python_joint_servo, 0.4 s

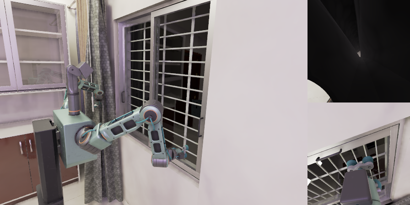R joints 139 38 -27 123 -67 44 15, 573 -443 1170, 99 -2 -16, -16 4 -99, 40. L joints 161 48 -7 90 62 -1 -10, 454 717 1209, 11 61 -79, 91 -37 -17, 40. Torso joints 793. Camera -183 -1091 1697, 60 77 -23, 79 -61 2
right.servo_j([2.425, 0.671, -0.463, 2.154, -1.172, 0.772, 0.261])
right.gripper.move(0.040)
left.servo_j([2.815, 0.839, -0.116, 1.579, 1.088, -0.019, -0.175])
left.gripper.move(0.040)
torso.move(0.793)

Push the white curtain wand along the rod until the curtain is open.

right.servo_j([2.434, 0.674, -0.468, 2.170, -1.183, 0.772, 0.241])
left.servo_j([2.835, 0.849, -0.129, 1.581, 1.085, -0.018, -0.182])
